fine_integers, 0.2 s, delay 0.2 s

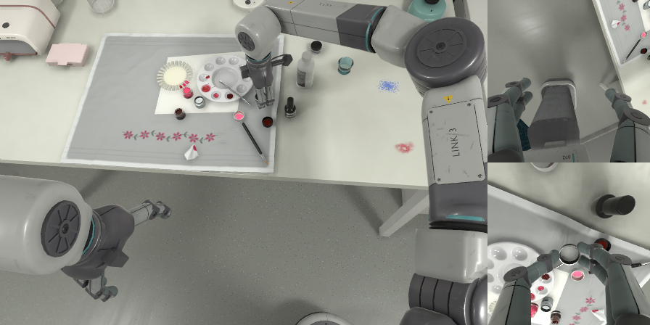R 613 -583 52, 2 0 -100, -76 65 -1, 25, tips 0 -21 145, 12 20 146, -12 21 146. L 519 -93 354, 5 -8 -100, -10 -99 7, 114, tips 0 66 146, 12 -65 147, -12 -65 147. Camera 290 -124 855, 29 -30 -91, -85 -52 -10
61324,-58309,5237,-13124,28336,-64,2457,0,-2133,14475,1152,1993,14643,-1151,2076,14611,51911,-9333,35366,30632,-1509,828,11404,0,6628,14585,1151,-6486,14700,-1151,-6487,14699

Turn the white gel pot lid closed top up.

59404,-56486,11918,-18500,23824,-154,998,0,-1186,14176,1151,1292,14421,-1152,1290,14401,50805,-15489,31886,28171,-4929,2668,8916,0,5589,14591,1152,-4805,14692,-1151,-4806,14692
